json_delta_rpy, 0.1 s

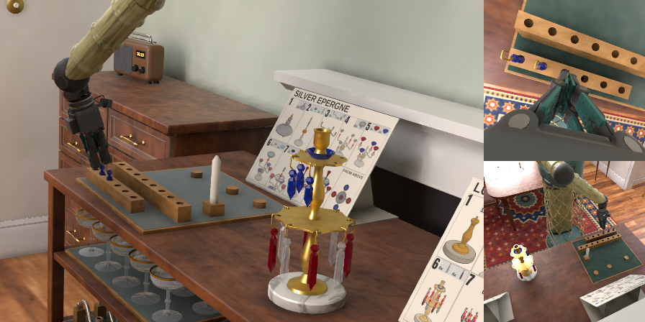R 575 150 101, 34 1 -94, 4 -100 0, 2. Base. Camera -111 -1728 657, 49 83 -26, 87 -49 7

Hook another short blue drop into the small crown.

{"arm": {"position": {"x": -0.2, "y": -0.4, "z": 9.9}, "grip": 0.00}}
